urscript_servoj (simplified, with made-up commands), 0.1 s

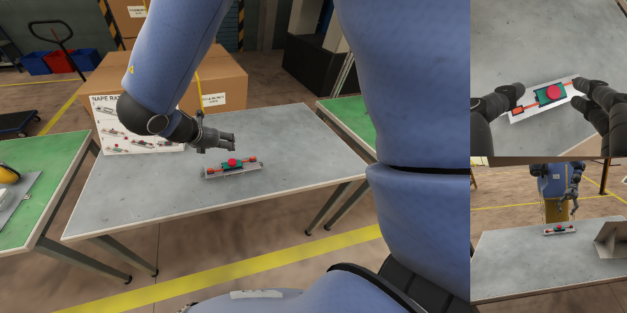R joints 135 -3 -128 131 -72 -1 -41, 628 -64 180, 51 -40 -76, -38 -90 22, 68, tips 0 -46 177, 15 44 178, -15 45 178. Torso joints 655. Base. Camera 133 -20 622, 68 -15 -72, -22 -98 0
servoj([2.3589, -0.0521, -2.2303, 2.2941, -1.2602, -0.0122, -0.7093])
rq_move(141)
set_thumb([0.000, -0.046, 0.177])
set_index([0.015, 0.044, 0.178])
set_middle([-0.015, 0.045, 0.178])
set_torso([0.655])
set_base([0.000, 0.000, 0.0000])

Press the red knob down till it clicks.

servoj([2.3751, -0.0526, -2.2096, 2.2989, -1.2668, 0.0151, -0.7067])
set_base([0.000, 0.000, 0.0002])
